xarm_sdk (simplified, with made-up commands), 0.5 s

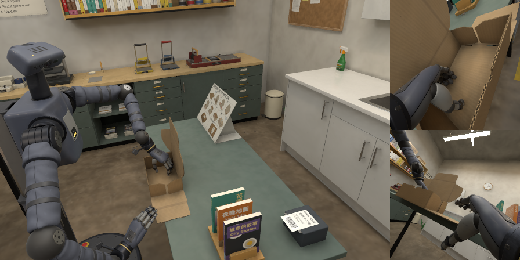R 356 -266 812, 62 67 -41, 40 18 90, 96, tips 15 -12 123, 21 105 125, 4 106 125, -13 107 121, -28 105 102. L 476 47 817, 0 1 -100, -79 61 0, 56, tips 15 -13 124, 21 -88 125, 4 -80 124, -12 -82 122, -28 -84 109. Base. Camera 390 -1094 1664, 22 86 -47, 96 -27 -6
right.set_servo_cartesian([356.3, -265.7, 812.2, 114.7, -9.0, 133.2])
right.set_gripper_position(850)
right.move_thumb(14.9, -12.4, 122.9)
right.move_index(21.4, 104.6, 124.6)
right.move_middle(4.0, 106.4, 125.4)
right.move_ring(-12.6, 106.8, 121.3)
right.move_little(-28.2, 104.5, 102.1)
left.set_servo_cartesian([475.7, 46.7, 816.7, 179.8, 0.2, -127.7])
left.set_gripper_position(497)
left.move_thumb(14.7, -13.1, 123.9)
left.move_index(21.4, -88.5, 124.7)
left.move_middle(4.4, -79.9, 124.4)
left.move_ring(-12.3, -82.4, 121.6)
left.move_little(-27.6, -84.3, 109.3)
base.move(0.0, 0.0, 0.0)

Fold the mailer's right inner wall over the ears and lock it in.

right.set_servo_cartesian([337.6, -284.5, 756.4, 105.0, 0.0, 125.1])
right.move_thumb(15.0, -12.6, 122.7)
right.move_index(21.4, 106.2, 124.4)
right.move_middle(4.1, 105.9, 125.3)
right.move_ring(-12.5, 106.5, 121.2)
right.move_little(-28.5, 104.2, 102.1)
left.set_servo_cartesian([472.6, 51.5, 802.7, 178.6, 0.3, -127.6])
left.set_gripper_position(362)
left.move_thumb(14.7, -16.2, 124.4)
left.move_index(21.4, -83.4, 125.7)
left.move_middle(4.4, -80.3, 125.3)
left.move_ring(-12.2, -82.0, 121.6)
